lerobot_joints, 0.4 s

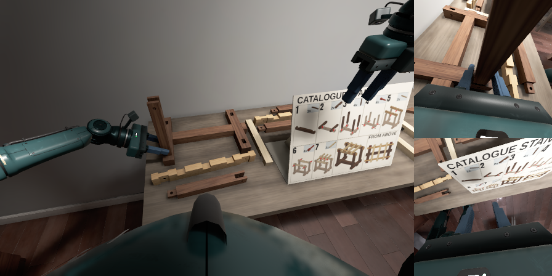R joints 128 62 -114 98 -72 97 23, 441 -349 1126, 0 -1 -100, 19 -98 1, 43. L joints 57 53 -81 85 135 -43 -84, 497 151 873, 16 -83 -53, -98 -19 0, 39. Torso joints 424. Base. Head 0 48. Camera 108 0 1350, 67 0 -74, 0 -100 0
{"right_j1.pos": 127.7, "right_j2.pos": 62.2, "right_j3.pos": -114.5, "right_j4.pos": 98.0, "right_j5.pos": -72.4, "right_j6.pos": 97.2, "right_j7.pos": 22.5, "right_grip.pos": 39, "left_j1.pos": 56.7, "left_j2.pos": 52.8, "left_j3.pos": -81.4, "left_j4.pos": 84.8, "left_j5.pos": 134.7, "left_j6.pos": -42.6, "left_j7.pos": -84.1, "left_grip.pos": 35, "t1.pos": 424.1, "forward.pos": 0.0, "left.pos": 0.0, "turn_left.pos": 0.0, "pan.pos": -0.1, "tilt.pos": 47.9}

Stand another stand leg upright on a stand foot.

{"right_j1.pos": 127.2, "right_j2.pos": 62.1, "right_j3.pos": -114.2, "right_j4.pos": 98.9, "right_j5.pos": -72.1, "right_j6.pos": 96.5, "right_j7.pos": 22.4, "right_grip.pos": 39, "left_j1.pos": 56.6, "left_j2.pos": 53.4, "left_j3.pos": -81.1, "left_j4.pos": 85.1, "left_j5.pos": 134.8, "left_j6.pos": -42.9, "left_j7.pos": -84.2, "left_grip.pos": 39, "t1.pos": 424.0, "forward.pos": 0.0, "left.pos": 0.0, "turn_left.pos": 0.0, "pan.pos": -0.2, "tilt.pos": 47.8}
